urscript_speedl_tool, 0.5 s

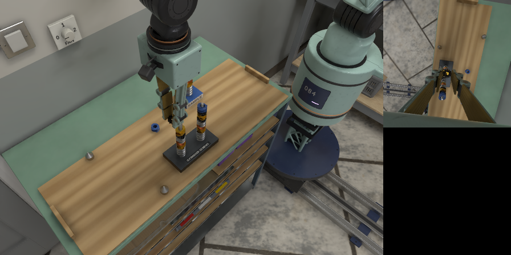R -48 613 502, -2 100 -1, -69 -1 72, 28. Camera 858, 0 80 60, 100 0 0

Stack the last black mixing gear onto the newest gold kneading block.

speedl(in_tool([-0.032, -0.007, 0.003, 0.00, 0.01, 0.00]), a=5)
rq_move(225)
